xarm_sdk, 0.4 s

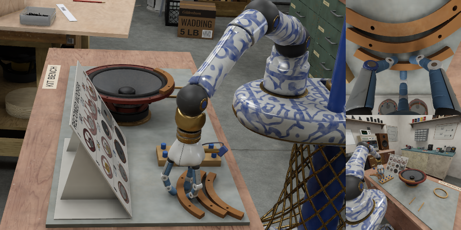R 448 457 26, 0 1 -100, 50 87 1, 30, tips 0 -22 147, 20 11 147, -20 12 147. Base. Camera 660 1609 796, -13 -89 -43, -99 11 7
arm.set_servo_cartesian([448.0, 456.8, 26.1, 179.7, -0.1, 150.0])
arm.set_gripper_position(180)
arm.move_thumb(0.0, -22.2, 146.7)
arm.move_index(20.3, 11.5, 146.7)
arm.move_middle(-20.4, 11.9, 146.8)
base.move(0.0, 0.0, 0.0)

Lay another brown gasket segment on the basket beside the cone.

arm.set_servo_cartesian([448.2, 457.0, 33.4, 179.7, -0.1, 150.0])
arm.set_gripper_position(68)
arm.move_thumb(0.0, -15.6, 144.1)
arm.move_index(12.2, 6.5, 143.1)
arm.move_middle(-11.1, 6.8, 143.5)
base.move(-0.1, -0.1, 0.0)
